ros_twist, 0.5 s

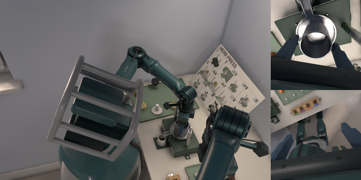R 327 -132 512, 0 0 -100, 0 -100 0, 110. L 378 297 123, 1 -1 -100, 33 94 -1, 76. Base. Camera 121 -436 1151, 3 69 -73, 100 -6 -1

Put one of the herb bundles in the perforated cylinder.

right_twist: {linear: {x: 0.000, y: 0.000, z: 0.000}, angular: {x: 0.00, y: 0.00, z: 0.00}}
right_gripper: {position: 0.110}
left_twist: {linear: {x: 0.000, y: 0.001, z: 0.037}, angular: {x: 0.01, y: 0.00, z: 0.00}}
left_gripper: {position: 0.078}
cmd_vel: {linear: {x: 0.000, y: 0.000}, angular: {z: 0.000}}
